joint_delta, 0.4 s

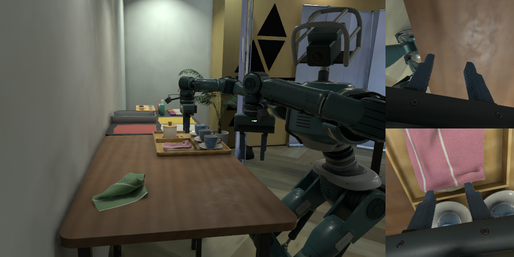R joints 103 47 -96 87 -82 94 -141, 512 -268 898, 0 0 -100, 0 -100 0, 44. L joints 104 60 -86 114 -77 101 -55, 400 255 933, -1 -1 -100, 94 -35 0, 46. Torso joints 262. Base. Camera 724 1042 1185, -18 -96 -21, -98 18 2

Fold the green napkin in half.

R533473498477525524505500 L500500500500500499500500 B500500500
